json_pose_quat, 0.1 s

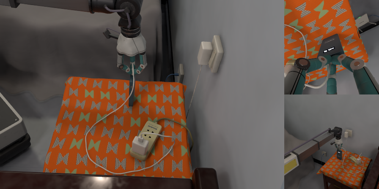R 709 518 710, 7 3 -100, 22 97 5, 0, tips 0 -9 144, 5 4 145, -7 5 145. Camera 1221 9 1382, -45 50 -74, 69 72 6
{"arm": {"position": [0.709, 0.518, 0.710], "rotation": [0.032, 0.113, 0.993, 0.020], "gripper": 0.000, "thumb": [0.000, -0.009, 0.144], "index": [0.005, 0.004, 0.145], "middle": [-0.007, 0.005, 0.145]}}

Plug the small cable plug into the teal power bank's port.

{"arm": {"position": [0.709, 0.519, 0.709], "rotation": [0.031, 0.113, 0.993, 0.019], "gripper": 0.022, "thumb": [0.000, 0.012, 0.130], "index": [-0.021, -0.011, 0.122], "middle": [0.021, -0.012, 0.122]}}
